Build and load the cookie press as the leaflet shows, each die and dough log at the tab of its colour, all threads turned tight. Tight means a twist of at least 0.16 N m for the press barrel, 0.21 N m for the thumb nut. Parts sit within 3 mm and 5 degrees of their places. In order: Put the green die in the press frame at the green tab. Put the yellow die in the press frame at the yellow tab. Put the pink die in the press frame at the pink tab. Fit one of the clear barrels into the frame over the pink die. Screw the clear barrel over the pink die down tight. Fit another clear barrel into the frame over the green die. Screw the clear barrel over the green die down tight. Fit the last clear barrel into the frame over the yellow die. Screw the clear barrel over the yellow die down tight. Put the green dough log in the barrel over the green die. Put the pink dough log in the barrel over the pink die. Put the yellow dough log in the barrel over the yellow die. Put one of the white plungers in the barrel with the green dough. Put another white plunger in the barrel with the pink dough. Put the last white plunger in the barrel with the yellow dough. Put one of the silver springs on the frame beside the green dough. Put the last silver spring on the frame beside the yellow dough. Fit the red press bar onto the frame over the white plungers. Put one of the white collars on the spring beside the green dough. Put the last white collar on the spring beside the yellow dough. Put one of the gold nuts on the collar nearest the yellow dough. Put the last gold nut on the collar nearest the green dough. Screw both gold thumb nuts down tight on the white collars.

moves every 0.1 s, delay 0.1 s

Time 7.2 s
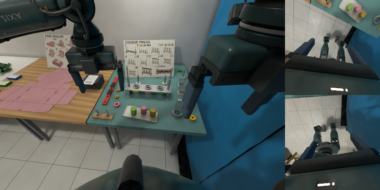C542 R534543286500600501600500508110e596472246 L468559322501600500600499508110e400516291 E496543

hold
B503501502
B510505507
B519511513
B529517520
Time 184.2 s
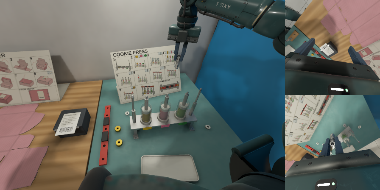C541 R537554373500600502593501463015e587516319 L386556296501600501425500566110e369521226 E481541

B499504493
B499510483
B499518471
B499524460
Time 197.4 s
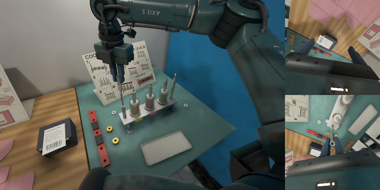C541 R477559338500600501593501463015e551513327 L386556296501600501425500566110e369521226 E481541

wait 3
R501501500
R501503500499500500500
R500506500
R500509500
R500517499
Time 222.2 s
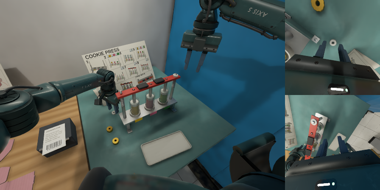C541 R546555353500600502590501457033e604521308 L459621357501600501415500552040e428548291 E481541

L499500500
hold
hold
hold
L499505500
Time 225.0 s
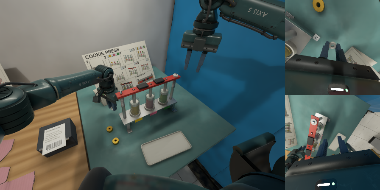C541 R546555353500600502590501457033e604521308 L459614357500600501415500553022e425544291 E481541

L505447496499499500500
L506447495
L508448492
L512451488e500470495
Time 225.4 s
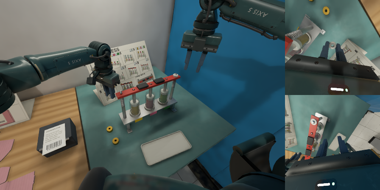C541 R546555352500600502590501457033e604521308 L461590355500600501415500552022e423531290 E481541

L518453483
L525462476
L530472472500500500500
L528480474
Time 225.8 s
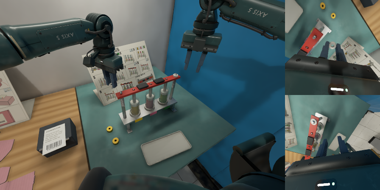C541 R546555353500600502590501457033e604521308 L468570348500600501415500552022e423519288 E481541

L521487480
L511499489
L504510497
L500512500
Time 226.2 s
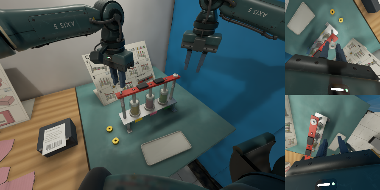C541 R546555353500600502590501457033e604521308 L478565339500600501415500552022e424515286 E481541

L500509500
L500505500
L500503500
hold
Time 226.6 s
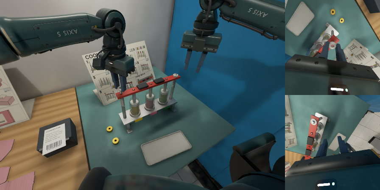C541 R546555352500600502590501457033e604521308 L478569339500600501415500552022e423517287 E481541

hold
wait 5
L499501501
L499503501
L499506500
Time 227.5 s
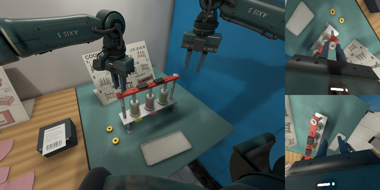C541 R546555352500600502590501457033e604521308 L478569339500600501415500552022e423517287 E481541

L500508499
L500510500
L500512500
L500508500
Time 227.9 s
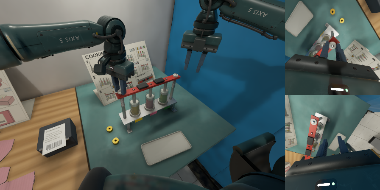C541 R546555352500600502590501457033e604521308 L477573339500600501415500552022e423518287 E481541

hold
hold
L500500500500500500522
hold
hold
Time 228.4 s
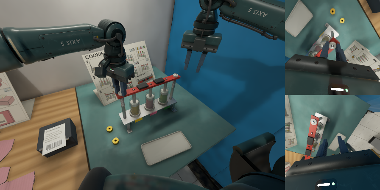C541 R546555352500600502590501457033e604521308 L477574339500600501415500552026e423519287 E481541

hold
hold
hold
L500495500
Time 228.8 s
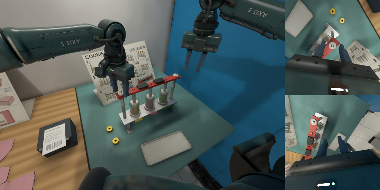C541 R546555352500600502590501457033e604521308 L477574339500600501415500552044e423519287 E481541

L500487500
L494482497
L483481492
L473492488
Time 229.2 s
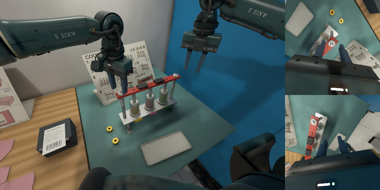C541 R546555352500600502590501457033e604521308 L475569338500600501415500552044e422517287 E481541

L469513486
L472531488
L479541491
L487544493
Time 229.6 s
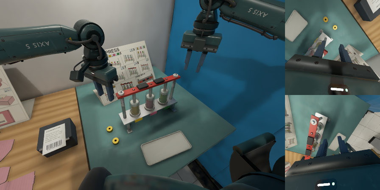C541 R546555352500600502590501457033e604521308 L463576333501600501415500552044e409519282 E481541

L491546495e490520499
L493547497499500500500e495520501
L495547498e499521503
L497547498
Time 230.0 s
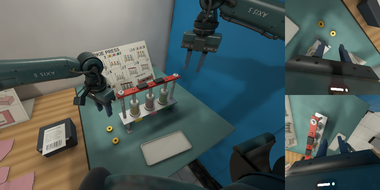C541 R546555352500600502590501457033e604521308 L459596331500600500415500552044e404527281 E481541

L498548499
L499543499
L500534500
L500521500
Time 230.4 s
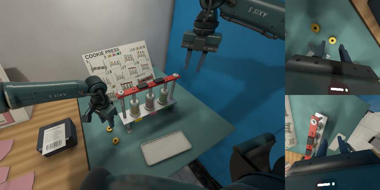C541 R546555352500600502590501457033e604521308 L459616330500600500414500552044e405538283 E481541

hold
L500501500
hold
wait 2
L500505500
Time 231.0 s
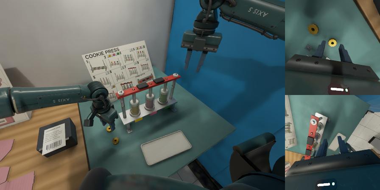C541 R546555352500600502590501457033e604521308 L459620330500600500414500552044e406541283 E481541

L500510500
L500514500
L500514500
L500509500
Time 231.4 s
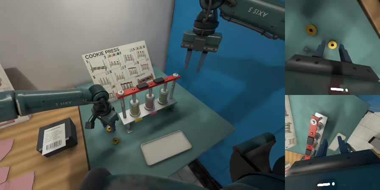C541 R546555352500600502590501457033e604521308 L459624330500600500414500552044e406543283 E481541

hold
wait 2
L500500500500500500479
hold
hold
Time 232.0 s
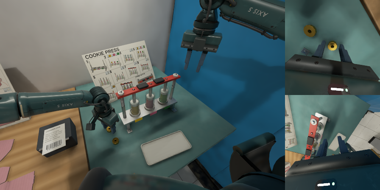C541 R546555352500600502590501457033e604521308 L459626330500600500414500552043e406544283 E481541

hold
hold
hold
L500500500500500500493
L500500500500500500504
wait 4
L500485500
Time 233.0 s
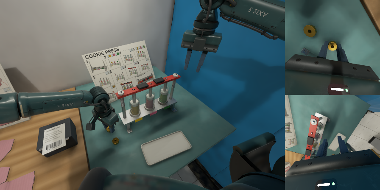C541 R546555352500600502590501457033e604521308 L459626330500600500414500552028e406544283 E481541

L500469500
L501457500
L501452499500499500500
L501450499500491500500
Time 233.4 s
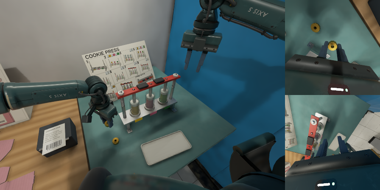C541 R546555352500600502590501457033e604521308 L459611330501600501414500552028e405538283 E481541

L502450498500481500500e499470496
L503450498500468499500
L504450498500458499500
L504451497499453500500
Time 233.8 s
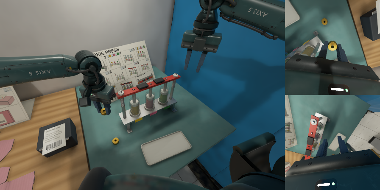C541 R546555352500600502590501457033e604521308 L460589330501600501402501517028e403526280 E481541

L506451496499451500500
L508451495500451500500
L509452494500452500500e511466492
L514453493500452500500
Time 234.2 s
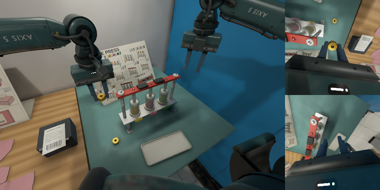C541 R546555352500600502590501457033e604521308 L463568327501600501415502447028e406513278 E481541

L519458493500452500500
L526476500500452499500
L530496511500452499500
L523513525499452499500
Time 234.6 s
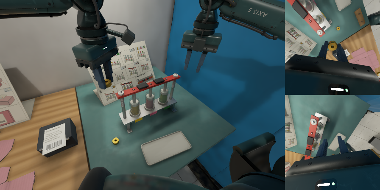C541 R546555353500600502590501457033e604521309 L472554327501600501472502404028e414500276 E481541

L512523534500454500500
L505527528500467500500
L502525517501482500500
L500519507
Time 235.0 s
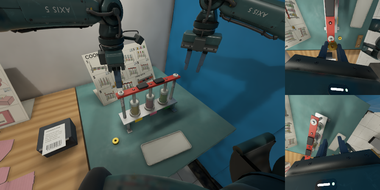C541 R546555352500600502590501457033e604521308 L478563338501600500528500404028e426503282 E481541

L499512502
L499508500500500500500
L500505500
hold
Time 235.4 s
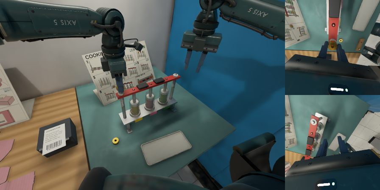C541 R546555352500600502590501457033e604521308 L478568339501600501532501405028e427506284 E481541

hold
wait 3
L500502499
L500505499499500499500
L500506500
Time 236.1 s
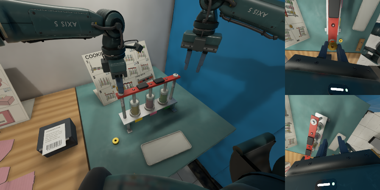C541 R546555352500600502590501457033e604521308 L478569339501600501532500405028e427506284 E481541

L500506500500504500500
L500504500500524500500
L500501500500545500500
L500501500500556500500
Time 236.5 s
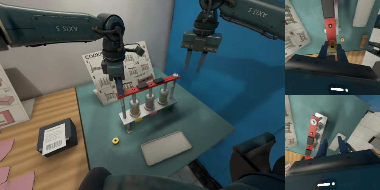C541 R546555353500600502590501457033e604521308 L478571339502600500508500400028e426508285 E481541

L500501500500558500500
L500501500500557500500
L500501500500557500500
L500501500500558500500
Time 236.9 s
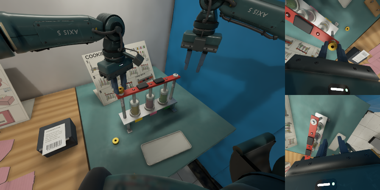C541 R546555352500600502590501457033e604521308 L478571339501600500429501429028e425513286 E481541

L501501500500558500500
L501501500500557500500
L501501500500557500500
L500501499500558500500
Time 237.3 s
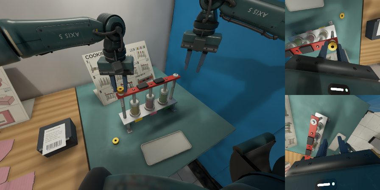C541 R546555352500600502590501457033e604521308 L478571339501600500400501508028e424516287 E481541

L500501499500558500500
L501501499500558500500
L501501499500557500500e500503501
L501500499500557500500
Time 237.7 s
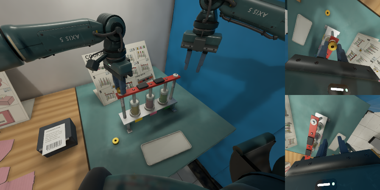C541 R546555352500600502590501457033e604521308 L478571339500600500442500582028e423520288 E481541

L501500499500558500500
L501500499500558500500
L501500499500558500500
L501500499499558500500
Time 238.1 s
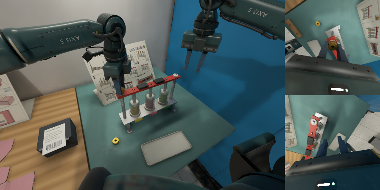C541 R546555352500600502590501457033e604521308 L478571339500600501525499597028e423521288 E481541

L500500499499558500500
L500500499500557500500
L500500499500558500500
L501500499500558500500
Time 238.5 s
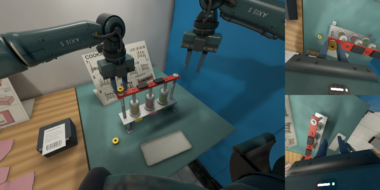C541 R546555352500600502590501457033e604521308 L477571339501600501590499544028e422524288 E481541

L501500499500558500500
L500500499500557500500
L500500499500553500500
L500500499500534500500
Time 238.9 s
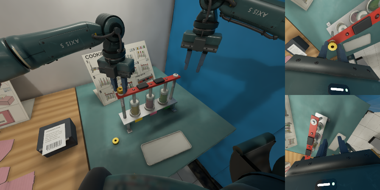C541 R546555352500600502590501457033e604521308 L477571339501600501592499460028e422526289 E481541

hold
L501500499499502500500
hold
hold
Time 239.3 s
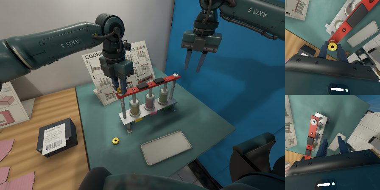C541 R546555352500600502590501457033e604521308 L477571339501600501582499443028e422527289 E481541

R500500500500500500511 L501500499500500500511
hold
L500500500
hold
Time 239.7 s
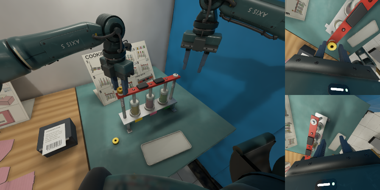C541 R546555353500600502590501457044e604521308 L478571339501600501582500442039e422527289 E481541

L499499500
L500491500
R498501498 L498483499500497500500
R490508489 L486478494500485500500
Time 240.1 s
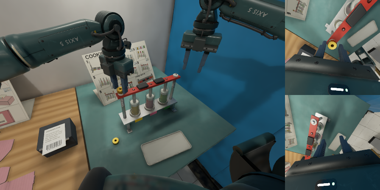C541 R545555352500600502590501457044e604521308 L477569339501600501582499443039e422526289 E481541

R481516479 L472478488500472500500
R473522471 L461485483500462500500e464489483
R468526467499500501500 L456493481500456500500e459491478
R466528466 L455497480500454500500
